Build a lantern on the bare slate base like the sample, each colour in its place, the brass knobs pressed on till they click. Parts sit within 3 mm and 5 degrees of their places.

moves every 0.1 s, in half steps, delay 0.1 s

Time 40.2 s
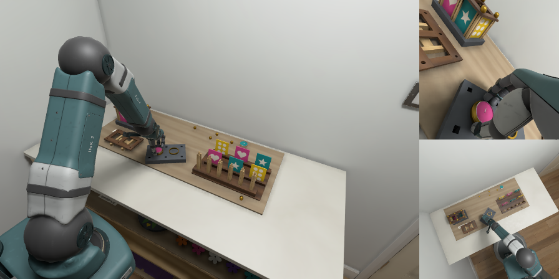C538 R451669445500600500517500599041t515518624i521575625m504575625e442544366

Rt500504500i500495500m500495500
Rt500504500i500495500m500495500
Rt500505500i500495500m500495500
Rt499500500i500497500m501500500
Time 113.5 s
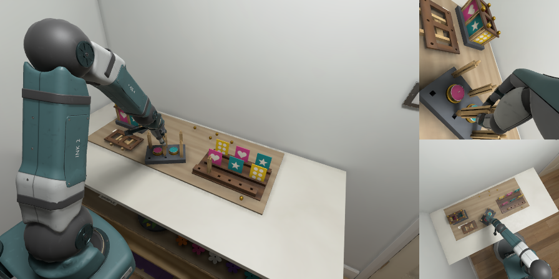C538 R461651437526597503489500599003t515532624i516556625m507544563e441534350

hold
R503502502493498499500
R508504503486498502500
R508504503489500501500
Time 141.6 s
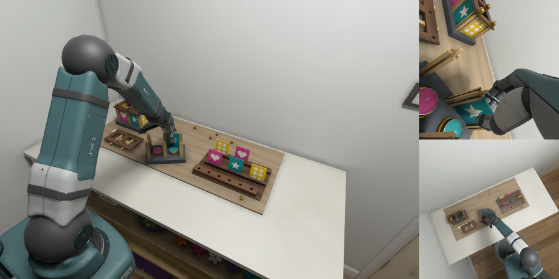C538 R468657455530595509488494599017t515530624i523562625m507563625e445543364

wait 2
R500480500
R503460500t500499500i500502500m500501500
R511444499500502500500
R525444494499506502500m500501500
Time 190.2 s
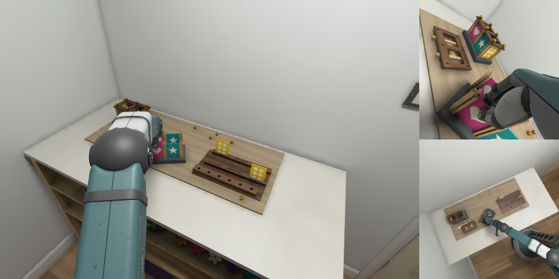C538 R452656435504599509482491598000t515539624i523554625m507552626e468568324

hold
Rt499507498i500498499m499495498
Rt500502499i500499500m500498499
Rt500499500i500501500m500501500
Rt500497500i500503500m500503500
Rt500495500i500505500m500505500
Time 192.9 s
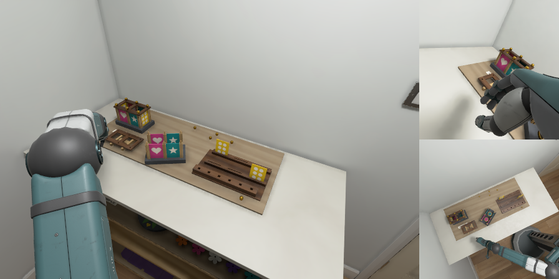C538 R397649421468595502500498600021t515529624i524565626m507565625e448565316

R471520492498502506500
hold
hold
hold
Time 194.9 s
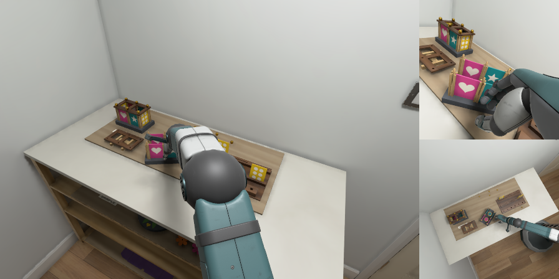C538 R467653419464593506517500599021t515529624i524565626m507565625e507567310

R506498502 B500500449
R504500501 B500500437
B500500430
B500500427
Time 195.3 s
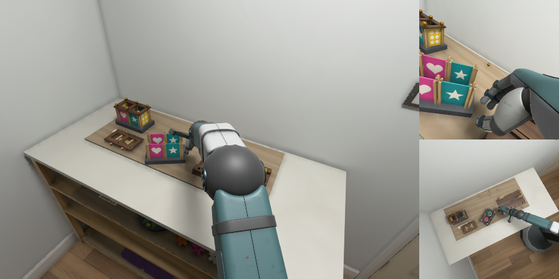C538 R492652427465593510529500596021t515529624i524565626m507565625e516567314

B500500430
B500500436
B500500446
B500500460
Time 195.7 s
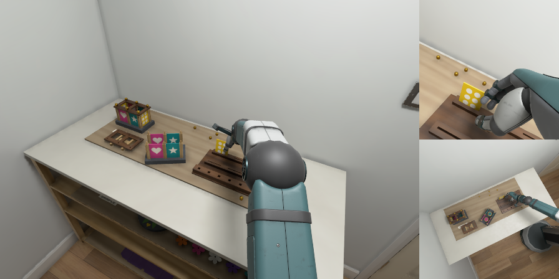C538 R532653433468593517548500588021t515529624i524565626m507565625e533567317

B500500476
R497500500
R496500499
hold
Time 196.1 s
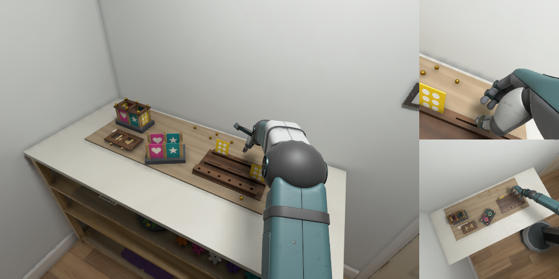C538 R548652433470593520555500583021t515529624i524565626m507565625e540567318

hold
hold
R487490507500498500500
R471482518500496500500
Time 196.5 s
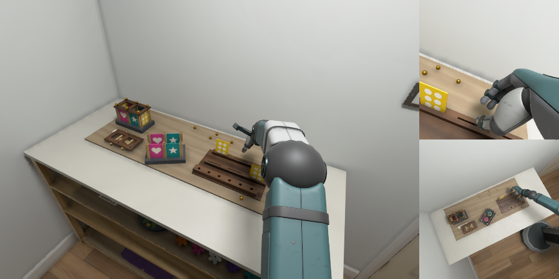C538 R547653433470593520555500584021t515529624i524565626m507565625e540567318

R448488533500492500500
R431498545500490500500
R422506550500488500500
R422508548500488500500
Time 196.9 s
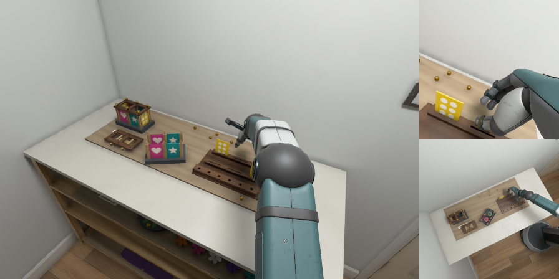C538 R537650439469593518550500586021t515529624i524565626m507565625e536572321

R433508539500490500500
R451506530502494501500
R472502516
R491500505
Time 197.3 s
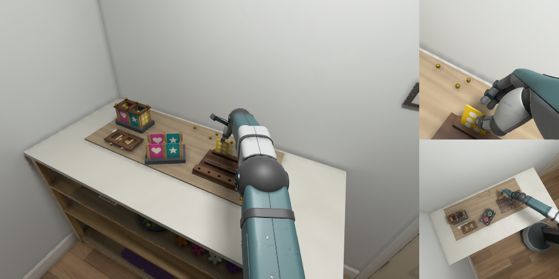C538 R523652448467593515544501590021t515529624i524565626m507565625e530586326

hold
hold
hold
R502518501
R502534504
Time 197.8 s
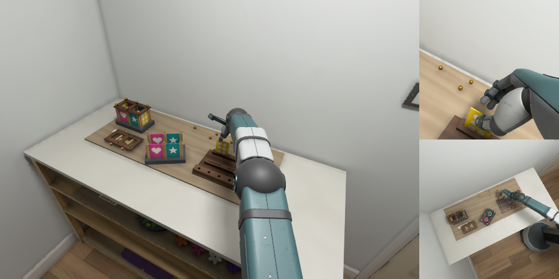C538 R523652448467593516544500590021t515529624i524565626m507565625e530586326

R502542504
R502534501
R501520498
hold
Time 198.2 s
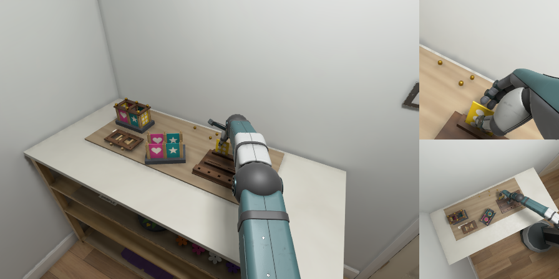C538 R523660449467593516544500590021t515529624i524565626m507565625e530591327

hold
R500500500t500505500i500494500m500495500
hold
Ri499493499m500495500
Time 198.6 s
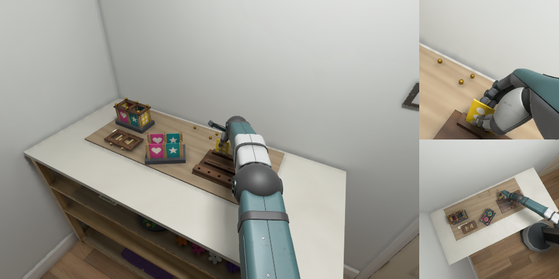C538 R523660449467593516544500590016t515532624i524562626m507563625e530591327

Rt500504500i499493499m500495500
Ri500494500m500495500
Rt500503500i500496500m500495500
Rt500504500i500496500m500494500
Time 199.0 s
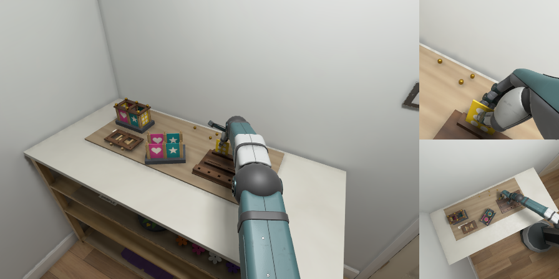C538 R523660449467593516544500590004t515536624i524554626m507556625e530591327

Rt500504500m500495500
Rt500501499i500499499m500499499
Rt501505498i499497498m499499498
Rt501509497i499496498m499497498
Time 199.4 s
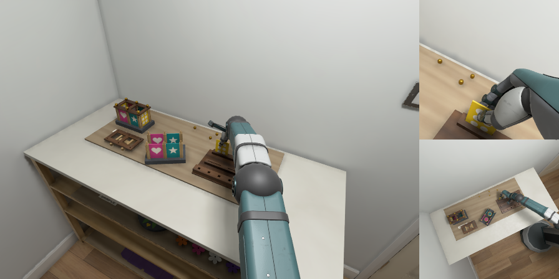C538 R523660449467593516544500590000t515537624i524552625m507553625e530591327

Rt501509497i499495498
Rt501509497
hold
Ri498494498
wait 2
R500482500
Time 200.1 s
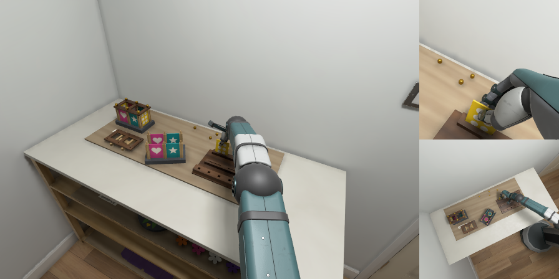C538 R523660449467593516544500590000t515539624i524552625m506552625e530591327

R504462498
R521454486500502500500
R545460472500506500500
R569468458502510501500
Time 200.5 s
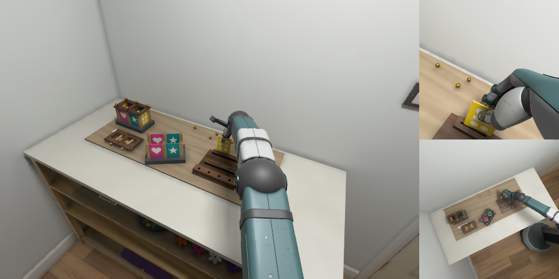C538 R526653447467593516545500589000t515539624i524551625m506553625e531586326

R585476447502514501500
R594480442502516501500
R597480442502516501500
R597482442503516500500
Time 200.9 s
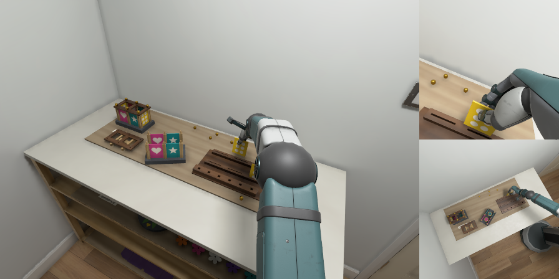C538 R543648437469592522554499584000t515539624i524551625m506553625e537570319

R597482442503516500500
R597482442502518501500
R599482443500518500500
R600482441500518500500
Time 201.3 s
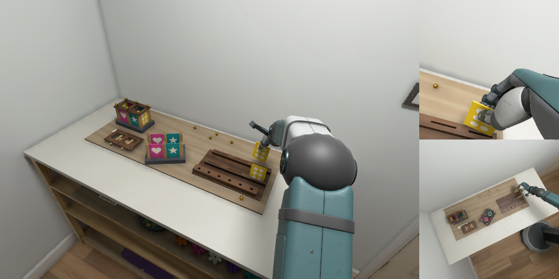C538 R563644425471592527564497576000t515539624i524551625m506553625e544559311

R598482440500518500500
R597482442503518500500
R597482442503518500500
R599482443503520500500
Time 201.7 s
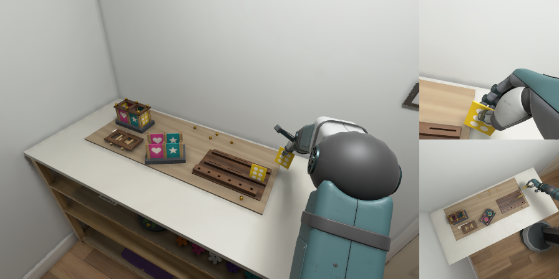C538 R583640413475591533574496567000t515539624i524551625m506553625e551552303

R598482440502520501500
R598482440501520498500
R598482440501518498500
R597482442501520498500
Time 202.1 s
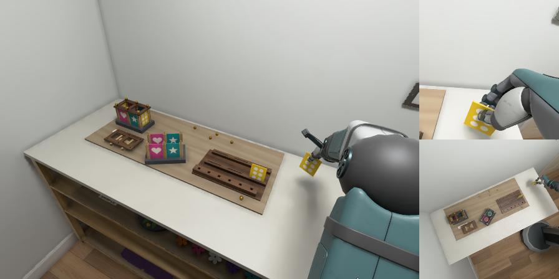C538 R606636400480591538583495555000t515539624i524551625m506553625e558547295

R597482442503520500500
R598482440503520500500
R598482440501520498500
R597482442501518498500
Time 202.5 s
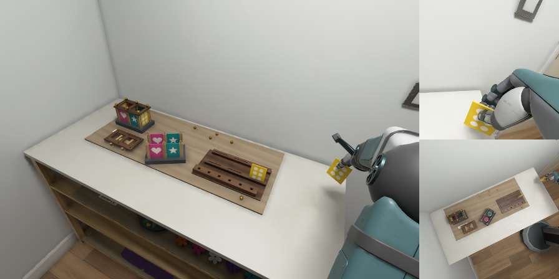C538 R626632388486590542590494542000t515539624i524551625m506553625e563545289

R597482442501520498500
R598482440503520500500
R597482439503520500500
R597482439501518498500
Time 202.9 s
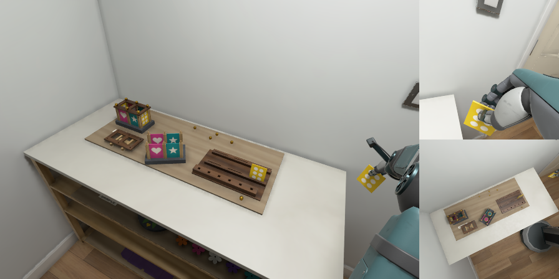C538 R646629377492589545595493529000t515539624i524551625m506553625e569546285

R594482442501518498500
R580486451501516498500
R561488462501512498500
R534492476
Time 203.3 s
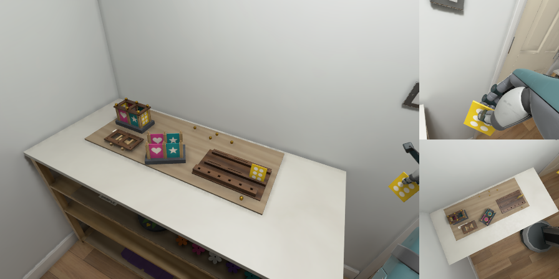C538 R661626368497589546598493520000t515539624i524551625m506553625e573547282

R513498490
hold
hold
hold
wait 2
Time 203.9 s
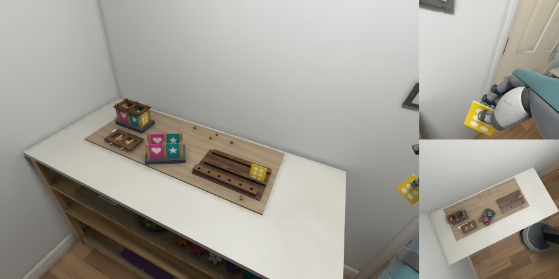C538 R664625366499589546598492518000t515539624i524551625m506553625e575548282

R501500498
hold
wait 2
B500500503
B500500511
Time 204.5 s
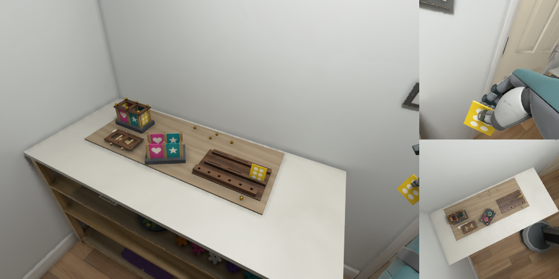C538 R664625366499589546598492518000t515539624i524551625m506553625e575548281

B500500525
R499498502 B500500539
R498498503 B500500551
R497500500t500508497 B500500560
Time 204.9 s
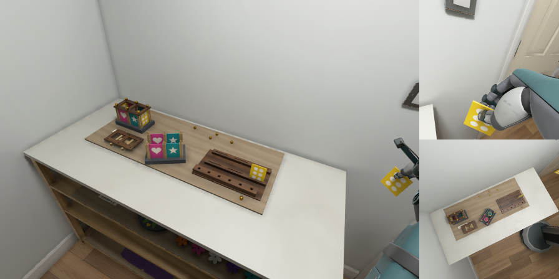C538 R650625378494589546596492528000t515539624i524551625m506553625e570548285

R497500500 B500500569
B500500575
B500500578
B500500579
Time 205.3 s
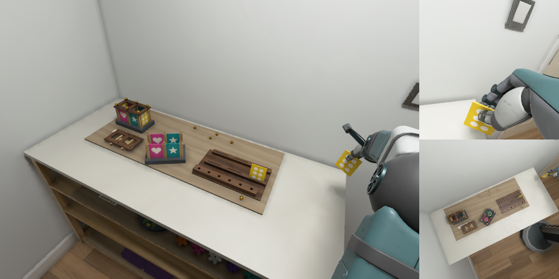C538 R622625395485589544589492545000t514538624i524551625m506553625e562548289

B500500578
B500500574
B500500567
B500500559
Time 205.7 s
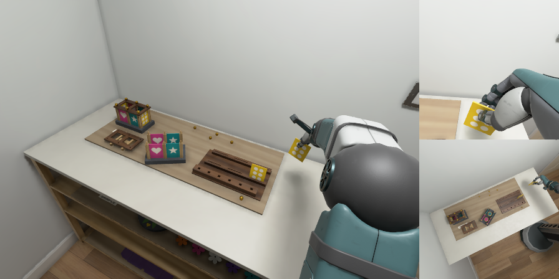C538 R581625410475589539576492565000t514538624i524551625m506553625e546548292

R500500500 B500500549
B500500537
R500500500 B500500524
R503500500 B500500511
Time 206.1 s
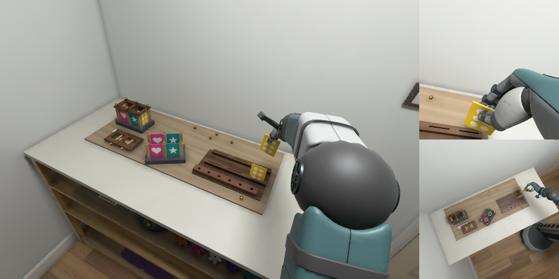C538 R560625414471589536568492573000t514538624i524551625m506553625e540548292

B502500501
B507500496
B512500494
B518500492
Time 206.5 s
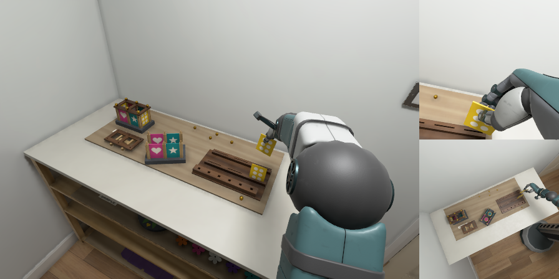C538 R559625414471589536568492573000t514538624i524551625m506553625e537548293

B523500489
B529500487
B533499485
B538499483
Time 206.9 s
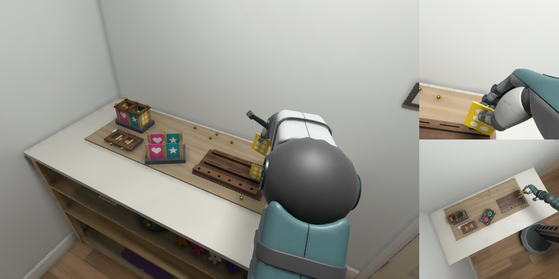C538 R554625414472589537570492571000t514538624i524551625m506553625e531548294

B543499482
R500500500 B548499481
R500500500 B552499478
B555499476
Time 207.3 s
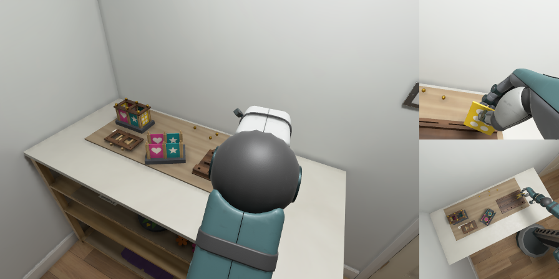C538 R545625416475589539574492566000t514538624i524551625m506553625e513548297

B559499475
B563498473
B566498471
B569498471
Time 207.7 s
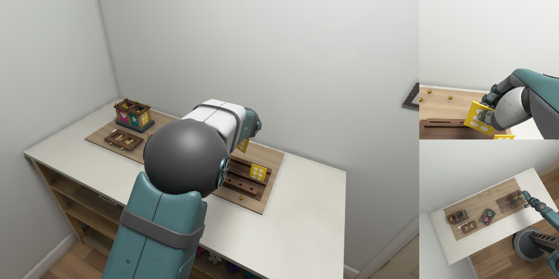C538 R536625418478589540579492561000t514538624i524551625m506553625e498548301

B571498471
B573498469
R501500498 B575498468
B576498467
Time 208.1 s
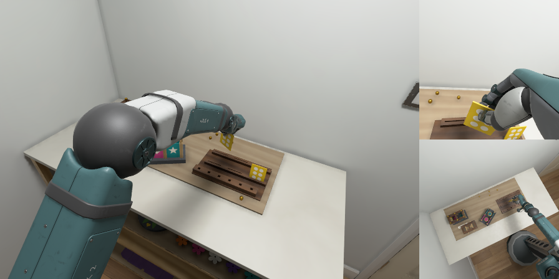C538 R522625422481589542584492554000t514538624i524551625m506553625e474548309

B577497466
B578497466
B578497468
B578498469
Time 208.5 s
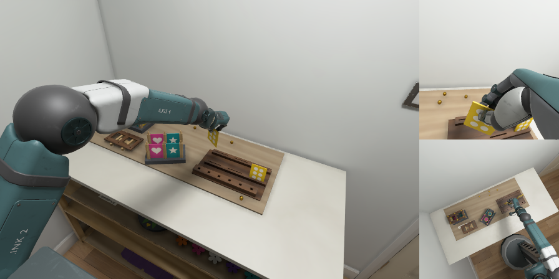C538 R507625428486589544589492544000t514538624i524551625m506553625e444548322

Rt502509498i498494498 B577498468
B576497467
B575497467
B573498470
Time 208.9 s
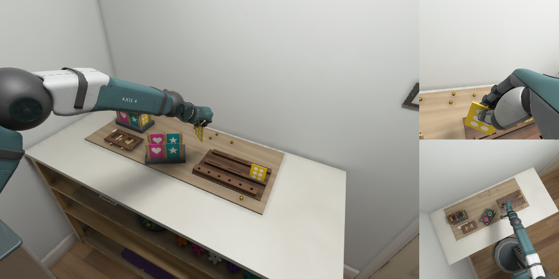C538 R495625434490589545593492535000t514538624i523551625m506553625e422548335

B571498472
B568498470
B566498471
B563498474
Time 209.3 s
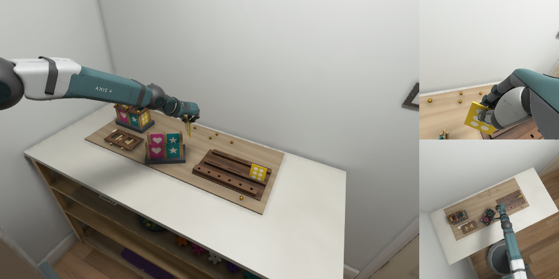C538 R485625441494589546596492528000t514538624i523551625m506553625e407548346

B560498475
B555498477
B551499479
B547499481
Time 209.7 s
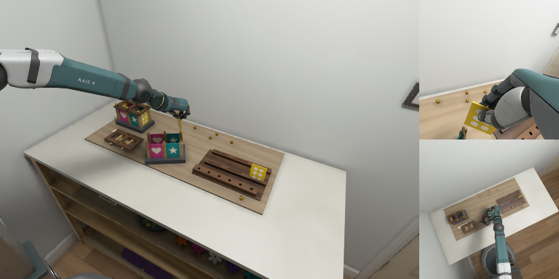C538 R476625447497589546597492521000t514538624i523551625m506553625e391548359

B543499482
R499500502 B538499483
B534499487
B528499489
